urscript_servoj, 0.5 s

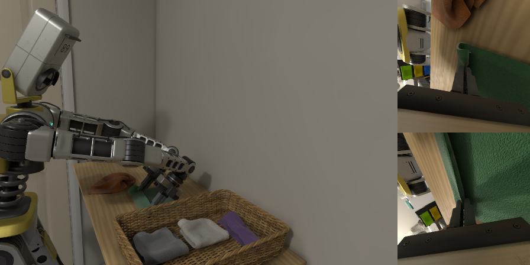R joints 80 1 -117 33 -54 105 -64, 443 -101 25, -67 -4 -74, 74 4 -67, 4. L joints 77 -1 -108 29 124 -107 -57, 438 66 32, -69 -4 -72, 72 3 -69, 4. Torso joints 446. Base. Camera 181 -1028 532, 43 88 -21, 90 -43 4
servoj([1.3886, 0.0247, -2.0348, 0.5712, -0.9449, 1.8322, -1.1186]) # right
rq_move(245) # right
servoj([1.3467, -0.0222, -1.8905, 0.5078, 2.1564, -1.8702, -0.9934]) # left
rq_move(246) # left
set_torso([0.446])
set_base([0.000, 0.000, 0.0000])

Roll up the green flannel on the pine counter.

servoj([1.3873, 0.0234, -2.0350, 0.5677, -0.9448, 1.8343, -1.1205]) # right
rq_move(249) # right
servoj([1.3507, -0.0084, -1.8913, 0.5372, 2.1388, -1.8314, -0.9868]) # left
rq_move(247) # left
set_base([0.000, 0.000, 0.0001])
